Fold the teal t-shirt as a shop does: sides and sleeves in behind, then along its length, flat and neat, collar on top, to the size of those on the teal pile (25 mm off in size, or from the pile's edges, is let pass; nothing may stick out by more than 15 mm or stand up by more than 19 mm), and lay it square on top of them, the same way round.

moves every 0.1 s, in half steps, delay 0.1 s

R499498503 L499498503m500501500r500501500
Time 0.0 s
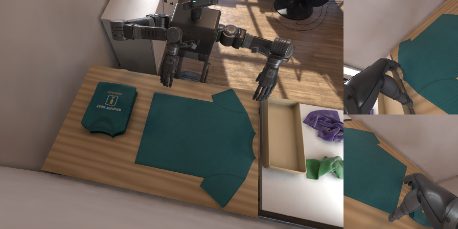C566 R498705398500600500474500403096t515488623i521606624m504606625r487607622l472604602e429668446 L608699374500600500526500597096t515512623i521394624m504394625r487393622l472396602e659700438

R491500505t500506501i500494501m500494500r500494500l500496502 L498502505t500494501i500506501m500506500r500506500l500504502
R482500509t500511501i500489501m500488500r500488500l500491504 L498510513t500489501i500511501m500512500r500512500l500509504
R473502514500498500500t500511501i500488501m500488500r500488500 L494516519500498500500t500488501i500512501m500512500r500512500
R465504516t500512500i500488500m500488500r500488500 L493520522t500487500i500512500m500512500r500512500l500504502
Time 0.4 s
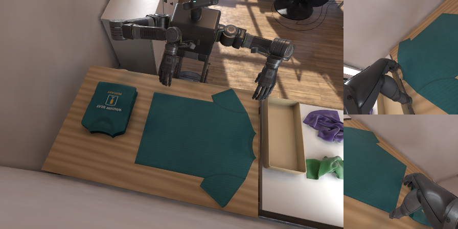C566 R496706399500600501474500403086t515496624i521597626m504598625r488598622l472598605e427668447 L608701375500600500526500597086t515504624i521403626m504403625r488402622l472402605e660700440

R459504517499498498500t500509500i500493500m500493500r500494500l501495503 L494526523500498500500i500507500m500507500r500506500l501505503
R456504519499496498500t500511500i500496500m500497500r500495500l501494503 L495530525500496500500t500489500i500505500m500503500r500506500l501507503
R455506522500496500500t500502500m500498500r500498500l501492503 L493532526t500498500i500501500m500502500r500502500l500508502
R454506520t500503500i500498500r500495500l500494501 L492532527500498500500t500496500i500502500r500504500
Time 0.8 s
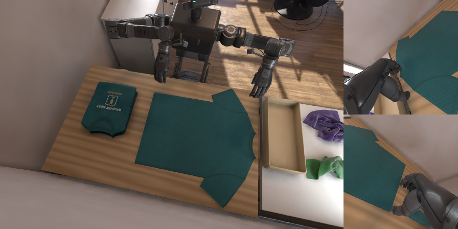C566 R487707402500600500477500403065t515508624i521588626m504589625r488589622l473591608e420671452 L607707380500600500523500597065t515491624i521413626m504411625r488412622l473409609e663699447

R454506520500498500500t501516499i500491500m500494500 L494532528500496500500t501484499i500509500m500506500r500503500
R454506520500496500500t500501500i500499500m500497500r500498500 L494532528t499500500i500502500m500503500
R456504519t500504500i500497500m500497500r500499500 L493528526500498500500t500496500i500503500m500503500
R459504517500498500500t499492500i500502500 L493526522500498500500t499508500i500498500
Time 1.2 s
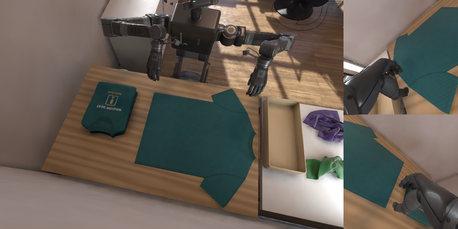C566 R477709406500600500479500402054t515515624i521583626m504585625r488585622l472587609e412676461 L606714386500600500522500598053t515485624i521417626m504415625r488415622l472413609e665698456

R465504514500498500500 L496524518t500505500i500499500
R471504513500498500500 L498520517500498500500
R480502509t500498500 L498512513
hold
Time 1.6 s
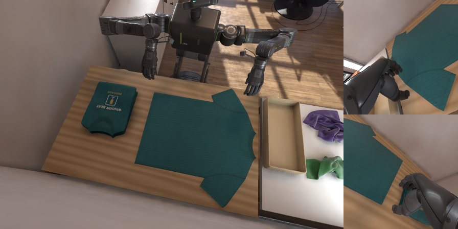C566 R470710409500600500480500402060t515510624i521584626m504584625r488585622l472587609e406680469 L605720390500600500520500598059t515490624i521416626m504416625r488415622l472413609e666696464

hold
hold
hold
hold
R496498502 L496496502
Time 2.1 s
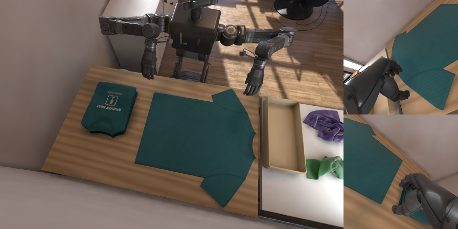C566 R470710409500600500480500402060t515509624i521584626m504584625r488585622l472587609e406680469 L605720390500600500520500598059t515490624i521416626m504416625r488415622l472413609e666696464

hold
L498496501
R498498501
hold
R498502501t500504500i500497500m500497500r500497500l500496500 L496500502t500497500i500503500m500503500r500503500l500505500
R499514498t500505500i500492500m500495500r500495500l500494500 L495506507500506500500t500495500i500508500m500505500r500509500l500507500
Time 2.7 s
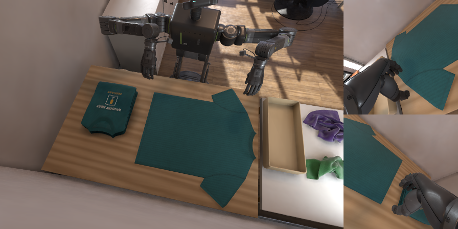C566 R470710409500600500480500402060t515509624i521584626m504584625r488585622l472587609e406680469 L605720390500600500520500598059t515490624i521416626m504416625r488415622l472413609e666696463

R498526496t500505500i500491500m500495500r500495500l500494500 L492512515500514500500i500505500m500505500r500505500l500507500
R499536494t500504500i500495500m500495500r500495500l500494500e497510499 L492518520500518500500t500496500i500505500m500505500r500505500l500506500
R498542492t500504500i500497500m500495500r500495500 L489524522500522500500t500496500i500504500m500505500r500504500
R498548492t500504500m500496500r500496500 L488528524498524501500t500496500
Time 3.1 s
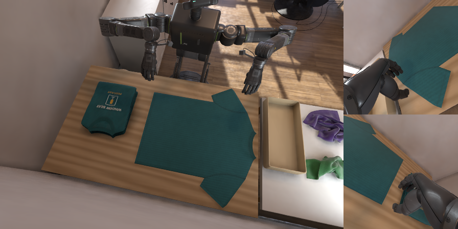C566 R470716408500600500480500402047t515515624i521576626m504578625r488578622l472578609e405682468 L604723393500600500530500595048t515485624i521423626m504422625r488422622l472422609e667695469

R498554492t501500500m500499500 L488532524498526501500t500500499i500501500m500501500r500502500
R500558491t500506499i500496499m500498499 L487538527500530500500t500494499i500504499m500502499e499502532
R498562492t500502500i500500499m500499500 L487542527500532500500t500498500i500500499m500501500
R498562492t500504500i500498500m500498500 L486546525500532500500t500496500i500502500m500501500
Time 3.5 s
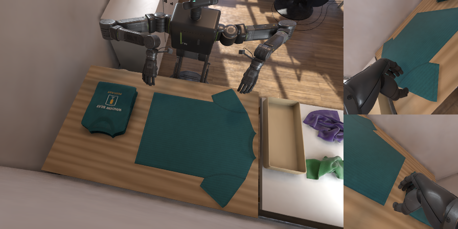C566 R470726406500600500480500402042t515518624i521574625m504575625r488575622l472577609e405687467 L602730398500600500547500588042t515482624i521426625m504425625r488425622l472423609e667694475

R498562492t500499500i500502500m500500501 L488548524500530500500t500501501i500498501
R499562494t500499500 L489550526500528500500
R499562494e498522496 L488550524500524500500i500499500
R499558494e500522496 L489550522500516500500
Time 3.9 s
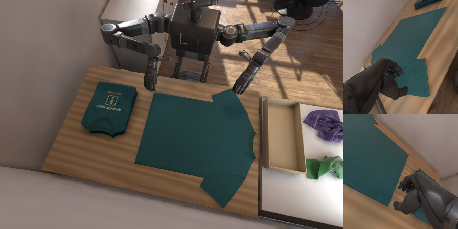C566 R470740404500600500480500402039t515520624i521574625m504574626r488575622l472577609e404694466 L599741403500600500566500575040t515481625i521426626m504426625r488425622l472423609e666693480

R500556496m500500499 L491552521500512500500
R498550496 L491550518500510500500
R496544497 L492546515500508500500
R499538498 L493540513500506500500
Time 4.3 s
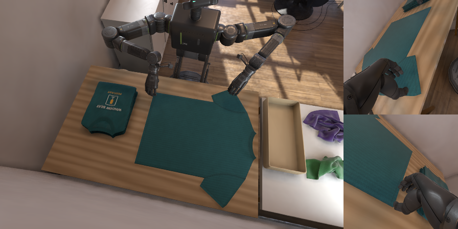C566 R470753403500600500480500402040t515519624i521574625m504574625r488575622l472577609e404699465 L597752407500600500573500568040t515481625i521426625m504426625r488425622l472423609e666692481

R500532500 L494532510500506500500
L497518506
R498504501
hold
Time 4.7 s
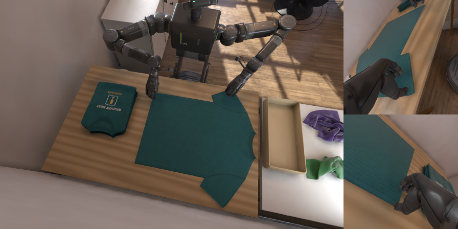C566 R470759403500600500480500402040t515519624i521574625m504574625r488575622l472577609e404703464 L596759409500600500576500565040t515481625i521426625m504426625r488425622l472423609e666692480

hold
R498504501 L500504500
R499510498 L500510500
R499514498 L497512499e502508495
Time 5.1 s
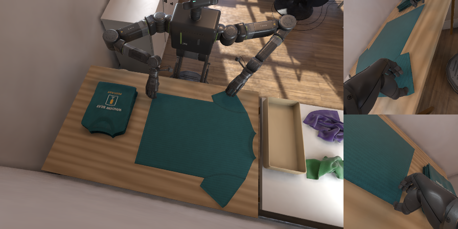C566 R470760403500600500480500402040t515519624i521574625m504574625r488575622l472577609e404703464 L597760409500600500576500565040t515481625i521426625m504426625r488425622l472423609e666691480

R498514501 L497512499
R498514501 L498512501
R498512501 L498512501
hold
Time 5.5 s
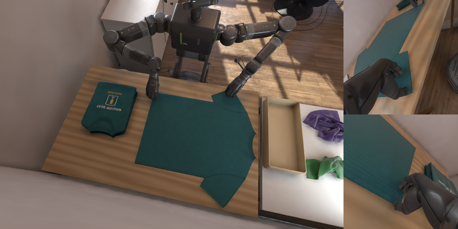C566 R470763403500600500480500402040t515519624i521574625m504574625r488575622l472577609e404705464 L596763409500600500576500565040t515481625i521426625m504426625r488425622l472423609e666692479

L500502500
hold
hold
R500502500 L498500501
R500506500 L498502501
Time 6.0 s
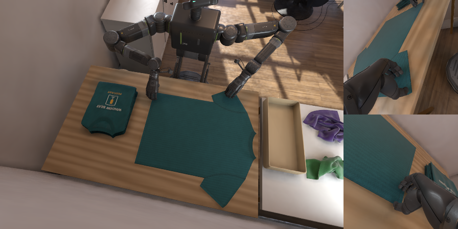C566 R470764403500600500480500402040t515519624i521574625m504574625r488575622l472577609e405705464 L597764409500600500576500565040t515481625i521426625m504426625r488425622l472423609e666692478

L498502501
Rm500500501
Ri500500501
R498502501 Lm500499500
Rt500502500i500499500m500498500r500497500l500497500 Lt500496500i500503500m500502500r500503500l500504500
R497504499t500504500i500494500m500495500r500495500l500494500 L497502499t500494500i500505500m500505500r500505500l500506500
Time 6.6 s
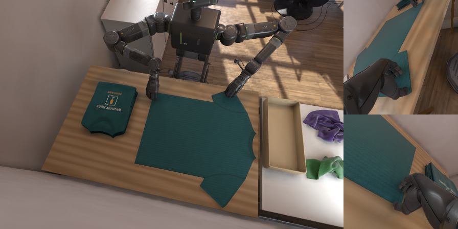C566 R470764403500600500480500402039t515520624i521574626m504574625r488575622l472576609e405706464 L597764409500600500576500565040t515481625i521426625m504426625r488426622l472424609e666692478

R498504496t500504500r500495500 L494502497i500505500r500505500l500506500
R497504495t500504500m500495500r500495500l500495500 L494502497t500494500i500505500m500505500r500505500l500505500
R497504495t500504500i500494500m500495500r500495500l500495500 L495502496t500494500i500505500m500505500r500505500l500505500
R497504495i500494500m500496500r500495500l500495500 L495502496t500494500i500505500m500505500r500505500l500505500
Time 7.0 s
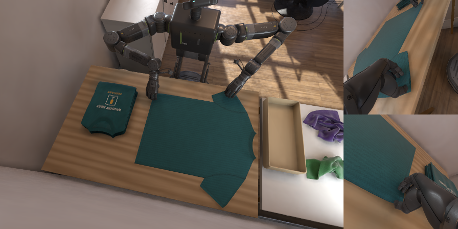C566 R470764402500600499480499402030t515524624i521568625m504568625r488569622l472570609e405706464 L596764409500600500576500565029t515475625i521431626m504431625r488431622l472431609e666693477

R499504494t500504500i500494500m500496500r500495500l500495500 L494502497t500494500i500506500m500505500r500505500l501505500
R499504494t500504500i500494499m500496500r500495500l500495500 L494502497t500494500i500506500m500505500r500505500l501505500
R498504496t500504500i500494499m500496500r500495500l500495500 L494504497t500494500i500506500m500505500r500505500l500505500
R498504496t500504500i500495500m500496501r500495500l500495500 L495504496t500494499i500506499m500505500r500505500l500504500
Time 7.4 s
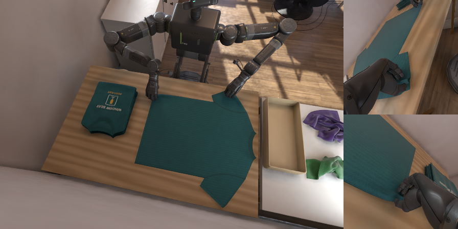C566 R469764400500600499480500402019t515528624i521562625m504563625r488563622l472564609e405706463 L595764408500600500576501565016t515469625i521438626m504437625r488438622l473437609e666693475

R497504495t500504500i500496500m500496500r500495500l500495500 L495502496t500493499i500506500m500505500r500505500l500504500
R499504494t499504500i500496500m500496500r500495500l500495500 L495504496t500499499i500506500m500505500r500505500l500504500
R497504495t499505500i500495500m500496500r500495500l501495500 L494502497i500505500m500505500r500505500l500504500
Rt500505500m500496501r500494500l501495500 L496502497i500506500m500505500r500505500l500504500
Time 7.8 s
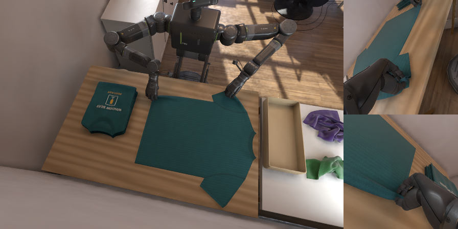C566 R469764399500600500480500402009t515532624i521556625m504557624r488556622l472557609e405706463 L594764407499600500576501565006t515465624i521445626m504444625r488444622l472442609e667694473

Rt500505500i500496500m500497501r500494500l500495500 Li500506499m500505500r500505500l500504500
Rt500506500i500495500m500496501r500494500l500495500 Li500506499m500505500r500506500l500505500
Rt500507499m500495500r500495500l500496500 Lm500505500r500505500l500505500
Rt500508500i500494499m500495500 Lm500505500l500504500
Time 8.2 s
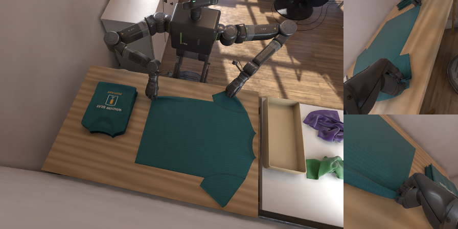C566 R469764399500600499480500402002t515535625i521552626m504552626r488548622l472550609e405705463 L593764406499600500576501565002t514467624i521451625m504450625r488451622l472449609e667694473

Rt500504499m500494499 Lt502486496i499507497m500503498
Rt501518494i499490496m500496498l500499500 Lt504472489i498514494m500506496
Rt503532486i498482492m500492495 Lt505462482i498519490m501508494
Rt505542478i497477489m501490494 Lt505465483m501508495
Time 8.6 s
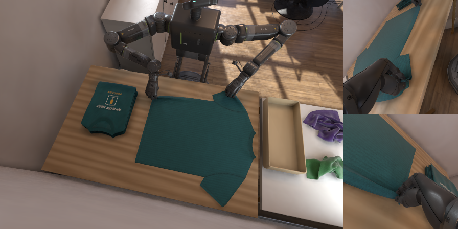C566 R469764399500600500480500402000t515536626i521551626m504550626r488547622l472549609e405705463 L593764406500600500576501565000t515464624i525452625m504452624r488453622l472451609e667694473

Lt504466483i493518491m501509496
R498504501 Lt505466483i496521489m500510495
hold
Rt505540479 Li496522489
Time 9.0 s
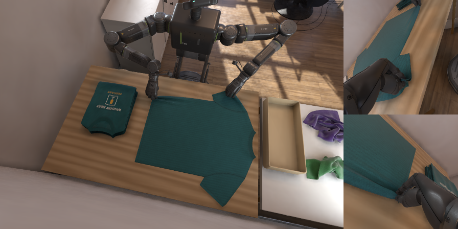C566 R469764399500600500480500402000t515537625i521550626m505550625r488547622l472549609e405706463 L593764407499600500576501565000t514462623i522450626m503451625r488453622l472451609e667694473

hold
L500502500
Lt506466483
hold
hold
Lm503510495
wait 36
R497498499 L497490495
R496492497 L496478488
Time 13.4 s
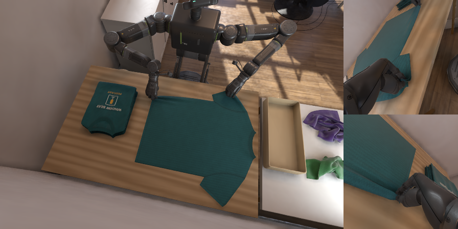C566 R469764399500600500480500402000t514538625i522550625m505550625r488547622l472549609e405706463 L593764407500600500576500565000t513461624i522449626m502452625r488453622l472451609e667694473

R497488495 L494470480
R496484493 L494464476500498500500
R497484490 L494458472500496500500
R496484488 L492454468500496500500
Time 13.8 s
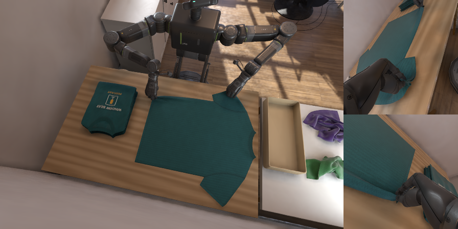C566 R469761397500600500480500402000t514539625i522550625m505550625r488547622l472549609e405704462 L592756401500600500575500566000t514461624i522449626m502452625r488453622l472451609e667696469

R496482488 L490452464499494498500
R496480488 L491450462499492498500
R495480487 L490448460500490500500
R495480487 L491446457500488500500
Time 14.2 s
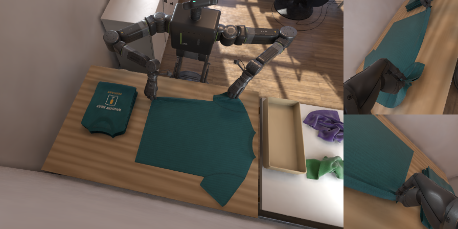C566 R468758394500600500480500402000t514539625i522550625m505550625r488547622l472549609e406703462 L591747394500600500572500570000t514461624i522449626m502452625r488453622l472451609e666697464

R498480488 L491448457500488500500
R498480488 L489450458500486500500
R496482488 L489454463500486500500
R494486489e504486495 L491460466497486499500
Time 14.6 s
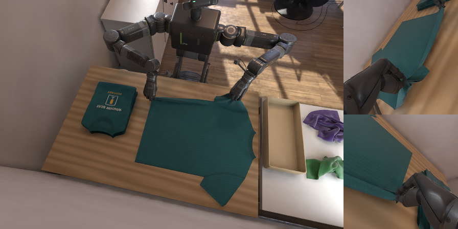C566 R468754391500600500480500402000t514539625i522550625m505550625r488547622l472549609e406701461 L589737385500600500565500576000t514461624i522449626m502452625r488453622l472451609e665700453

R495486491 L493466470497486499500
R496488493 L494472476500488500500
R499494498 L496482488
hold
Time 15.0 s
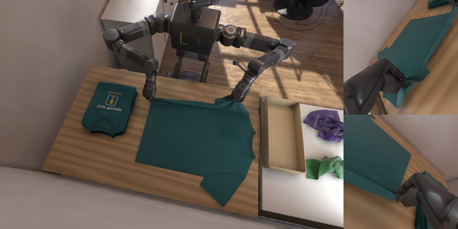C566 R467752389500600500480500402000t514539625i522550625m505550625r488547622l472549609e407698460 L588730378500600500557500582000t513461624i522449626m502452625r488453622l472451609e662701445

L499498503
hold
hold
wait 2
R497498504 L498498505
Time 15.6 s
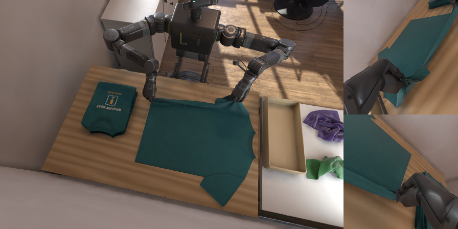C566 R467752389500600500480500402000t514539625i522550625m505550625r488547622l472549609e407698460 L588730378500600500558500582000t513461624i522449626m502452625r488453622l472451609e662701445

hold
hold
hold
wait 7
R499494498 L497488490500494500500
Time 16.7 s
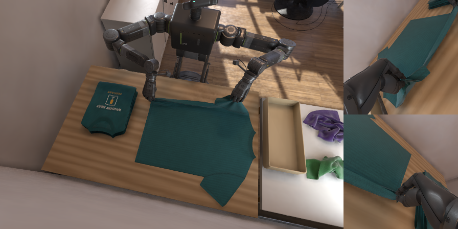C566 R467752389500600500480500402000t514539625i522550625m505550625r488547622l472549609e407698460 L588730379500600500558500582000t513461624i522449626m502452625r488453622l472451609e662701445

R497490495 L493478479500490500500
R496488493 L492470472500486500500
R497488490 L492468468499484498500
R496486488 L492466464499482498500e478496455
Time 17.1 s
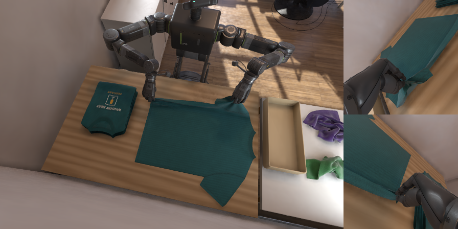C566 R467750387500600500480500402000t514539625i522550625m505550625r488547622l472549609e407698459 L586725373500600500549500587000t513461623i522449626m502452625r488453622l472451609e659702437

R496486488 L490466460500478500500e476492454
R495486487 L488464456498476501500
R496486484 L488470452499474498500
R496492484 L487484450502472499500
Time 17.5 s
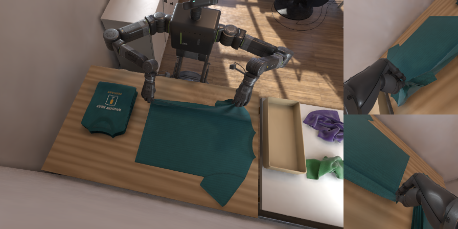C566 R466748385500600500480500402000t514539625i522550625m505550625r488547622l472549609e408697459 L585719364500600500536500593000t513461623i522449626m502452625r488453622l472451609e654701430

R496498484504500500500 L487498450504472498500
R496504484506500499500 L490514451505472497500
R496506484506498499500 L489524449506474499500
R494510485508500498500 L489532449506474499500
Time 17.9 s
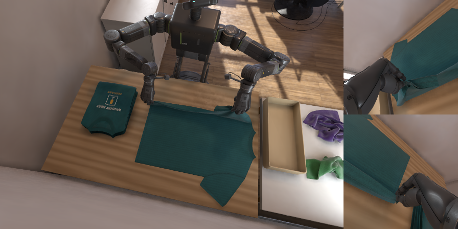C566 R465748380501600503480503402000t514539625i522550625m505550625r488547622l472549609e410696456 L582721353501600504516496599000t513461623i522449626m502452625r488453622l472451609e646701419

R494510485508500498500 L489534449508474498500
R496510484508500498500 L491536453506476499500e464502467
R495510487506500499500 L491536457504480500500
R496510488506500499500 L492534464504484500500
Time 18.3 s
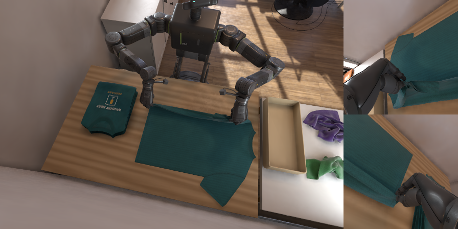C566 R465751377502599510480510402000t514539625i522550625m505550625r488547622l472549609e412697453 L580729342500599510497490599000t513461623i522449626m502452625r488453622l472451609e638702411

R497510490504500500500 L492530468504486500500
R498510492504500500500 L494528472504486500500
R497508495504500498500 L494524476504490500500
R498502496 L495512487502494499500
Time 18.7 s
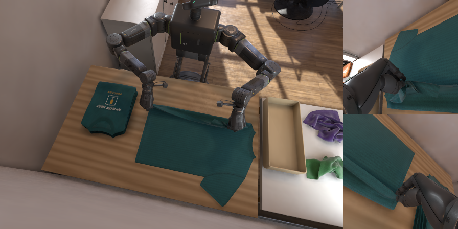C566 R464753375503599514480514403000t514539625i522550625m505550625r488547622l472549609e413698451 L579736335498599514487486598000t513461623i522449626m502452625r488453622l472451609e632704406

hold
hold
R499498503
hold
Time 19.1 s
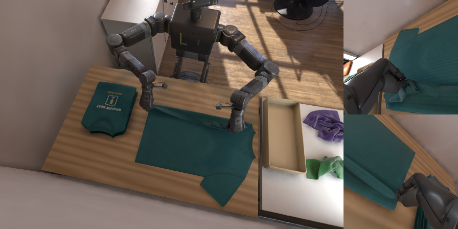C566 R464753374503599514481514403000t514539625i522550625m505550625r488547622l472549609e414698451 L579737333498599515485485598000t513461623i522449626m502452625r488453622l472451609e631704405

hold
L499498503
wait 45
R499498498504500500500 L498504492503500501500
R497498495508500498500 L496514484505500502500
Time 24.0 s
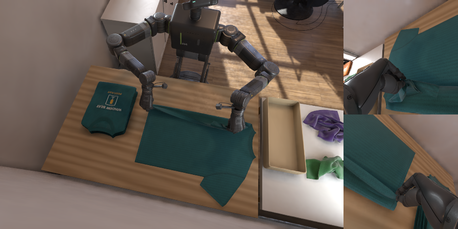C566 R464753374503599514481514403000t514539625i522550625m505550625r488547622l472549609e414698451 L579737333498599515485485598000t513461623i522449626m502452625r488453622l472451609e631704405

R497500490510500497500 L495522478510500502500
R493502488512500498500 L495524473512500501500
R493504488512500498500 L493526470513500502500
R495506487514500497500 L495530469513500502500
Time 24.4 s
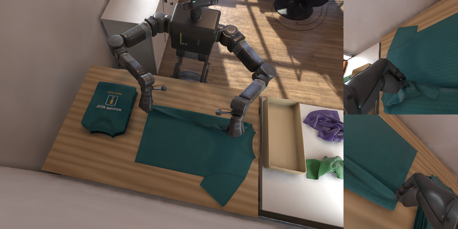C566 R464754372504598522481522404000t514539625i522550626m505551625r488547622l472549609e416698448 L578741329497598521486479597000t513461623i522449626m502452625r488453622l472451609e625706402

R495508487516500496500 L494534467513500502500
R494508485514500497500 L494534467512500501500
R494510485515500499500 L492534468510500502500
R495510487515500499500m500489494 L493532470510498502500
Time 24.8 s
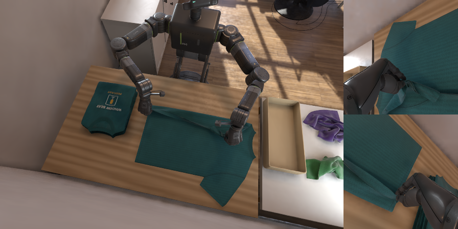C566 R463756369507594532481533407000t514539625i522550625m505551625r488547622l472549609e420699443 L576749321496595531486468594000t513461623i522449626m502452625r488453622l472451609e615707397

R496512488514500497500 L495532473508498502500
R497514490512500496500 L495528478507500501500
R496514493510500497500 L494524480506500499500
R497510495508500498500 L495518487504500500500
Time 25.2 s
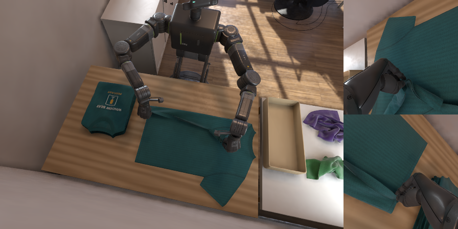C566 R462759366509590542482543412000t513539625i522549625m504551625r488547622l472549609e426701438 L575756315494592538486461591000t513461623i522449626m502452625r488453622l472451609e603708393

R499504498 L497508495
hold
hold
hold
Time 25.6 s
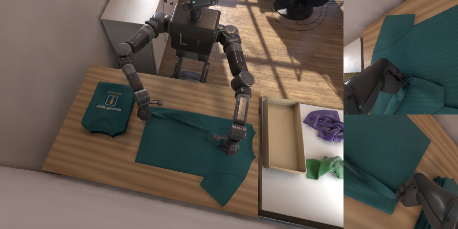C566 R462760365510588546483547413000t513539625i522549625m504551625r488547622l472549609e428702437 L574759313494591540486459590000t513461623i522449626m502452625r488453622l472451609e596707392

hold
hold
L500498504
L501496506
hold
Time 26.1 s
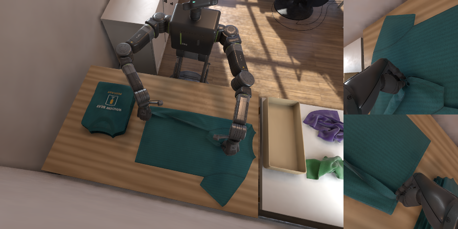C566 R462760365510588546483547413000t513539625i522549625m504551625r488547622l472549609e428702437 L575759313494591540486460590000t513461623i522449626m502452625r488453622l472451609e596707392

hold
hold
hold
R498498501498500501500t507537480 L499498503497500499500
R499498498496500502500t505525488i498490495m501497497r499507501l498506501 L500496500496500500500t504479490i498512494m502503497r499493501l499494501
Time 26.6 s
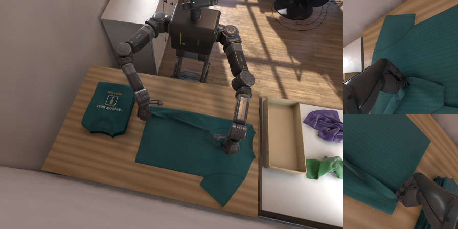C566 R462760365509589546483547413000t513539625i522549625m504551625r488547622l472549609e428702437 L575759313494592540486460590000t513461623i522449626m502452625r488453622l472451609e596708392

R498496496494500501500t503500497i499509500m500511500r499518501l498515501 L501496497495500498500t502501499i499491501m501487501r499482501l498485502
R498496496492500502500t502482500i499520501m500522500r500524500l500527500 L501496497493500499500t502518501i500480500m500476501r499474500l499478501
R497498495492500502500t503477501i500523499m500520500r500516499l502521499 L498496496490500498500t502523502i499480500m501481500r500482499l501479499
R497498495491500500500t501479501i500518499m500514500r501508499l502512499 L500496496490500498500t501520501i499483498m502486499r501492499
